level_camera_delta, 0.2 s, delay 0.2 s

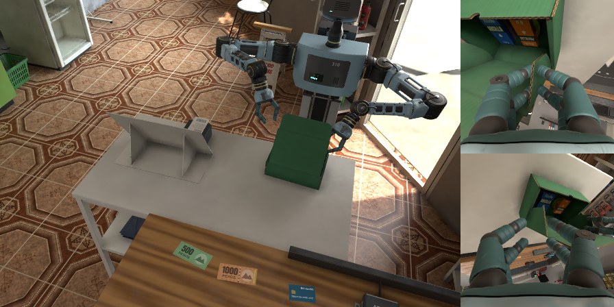R 192 964 1256, 29 85 -45, 95 -29 6, 30, tips 19 -23 131, 19 23 131, -19 23 131, -19 -23 131. L 438 1029 1124, -57 68 -46, 78 28 -55, 0, tips 18 5 129, 19 -8 130, -19 -8 130, -19 6 129. Base. Camera 2022, 1 68 73, 100 -2 0

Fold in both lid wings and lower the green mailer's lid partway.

R513454472512444532499t500499500i500501499m500501499r500500500 L500501500500500500501t500489496i500524485m500523486r500487494 B500500500
